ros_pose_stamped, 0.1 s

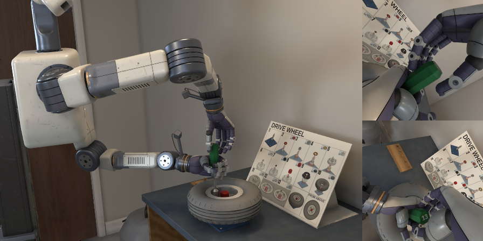R 542 -58 1107, -27 -22 -94, 72 60 -35, 39, tips 15 20 124, 21 74 126, 4 74 125, -12 74 121, -28 76 109. L 557 -116 1053, 23 -97 -4, -97 -23 6, 10, tips 15 -7 124, 19 -31 82, 6 -33 82, -9 -31 79, -19 -32 72. Base. Camera 85 -1429 1562, 24 94 -24, 96 -26 -6
right_pose: {position: {x: 0.5418, y: -0.0582, z: 1.1070}, orientation: {x: -0.421, y: -0.890, z: 0.159, w: 0.075}}
right_gripper: {position: 0.0392}
right_thumb: {thumb_x: 0.0148, thumb_y: 0.0200, thumb_z: 0.1245}
right_index: {index_x: 0.0215, index_y: 0.0744, index_z: 0.1259}
right_middle: {middle_x: 0.0041, middle_y: 0.0741, middle_z: 0.1252}
right_ring: {ring_x: -0.0122, ring_y: 0.0740, ring_z: 0.1215}
right_little: {little_x: -0.0280, little_y: 0.0761, little_z: 0.1094}
left_pose: {position: {x: 0.5568, y: -0.1159, z: 1.0530}, orientation: {x: 0.578, y: -0.428, z: 0.531, w: 0.447}}
left_gripper: {position: 0.0104}
left_thumb: {thumb_x: 0.0151, thumb_y: -0.0069, thumb_z: 0.1239}
left_index: {index_x: 0.0190, index_y: -0.0314, index_z: 0.0824}
left_middle: {middle_x: 0.0060, middle_y: -0.0332, middle_z: 0.0823}
left_ring: {ring_x: -0.0090, ring_y: -0.0307, ring_z: 0.0785}
left_little: {little_x: -0.0187, little_y: -0.0322, little_z: 0.0718}
base: {forward: 0.0000, left: 0.0000, turn_left: 0.000}

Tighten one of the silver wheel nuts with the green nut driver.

right_pose: {position: {x: 0.5420, y: -0.0589, z: 1.1070}, orientation: {x: -0.189, y: -0.966, z: 0.173, w: 0.034}}
right_gripper: {position: 0.0394}
right_thumb: {thumb_x: 0.0147, thumb_y: 0.0201, thumb_z: 0.1245}
right_index: {index_x: 0.0214, index_y: 0.0747, index_z: 0.1259}
right_middle: {middle_x: 0.0041, middle_y: 0.0742, middle_z: 0.1252}
right_ring: {ring_x: -0.0122, ring_y: 0.0738, ring_z: 0.1214}
right_little: {little_x: -0.0279, little_y: 0.0770, little_z: 0.1094}
left_pose: {position: {x: 0.5569, y: -0.1159, z: 1.0527}, orientation: {x: 0.578, y: -0.428, z: 0.531, w: 0.447}}
left_thumb: {thumb_x: 0.0151, thumb_y: -0.0068, thumb_z: 0.1239}
left_index: {index_x: 0.0190, index_y: -0.0313, index_z: 0.0825}
left_middle: {middle_x: 0.0060, middle_y: -0.0330, middle_z: 0.0826}
left_ring: {ring_x: -0.0093, ring_y: -0.0302, ring_z: 0.0777}
left_little: {little_x: -0.0174, little_y: -0.0329, little_z: 0.0724}
